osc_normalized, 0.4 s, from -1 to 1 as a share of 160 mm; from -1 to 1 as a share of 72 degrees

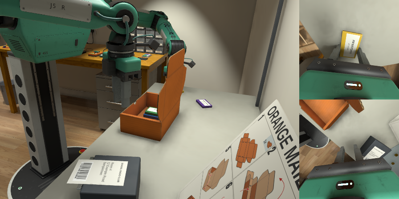R 627 -162 972, -2 0 -100, 96 -27 -2, 30. L 477 382 814, -1 -1 -100, -14 -99 1, 54. Base. Camera 1009 -572 1213, -53 75 -39, 81 59 3

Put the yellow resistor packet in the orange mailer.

[-0.003, 0.001, 0.002, 0.000, 0.000, 0.000, 0.45, 0.052, -0.322, 0.377, -0.001, 0.001, 0.045, 0.06, 0.000, 0.000, 0.000]
